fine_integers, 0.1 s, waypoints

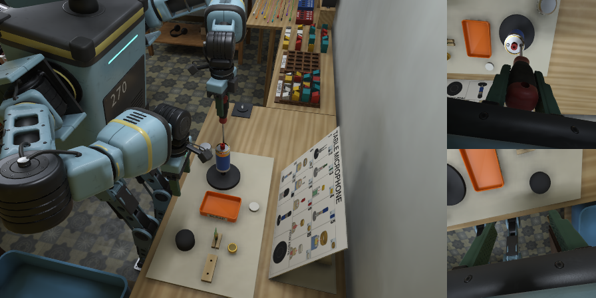R 335 -219 252, 0 -1 -100, 3 -100 1, 74. L 392 29 321, 1 0 -100, 17 99 0, 31. Base. Camera 582 -688 889, -18 68 -71, 97 24 -2
33510,-21939,25186,31302,419,-30,7427,39156,2891,32131,2705,31204,-33,3142,0,0,0

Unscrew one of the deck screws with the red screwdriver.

33505,-21954,25173,31291,507,-20,7427,38974,2616,32134,-10993,29344,-183,0,4,35,6
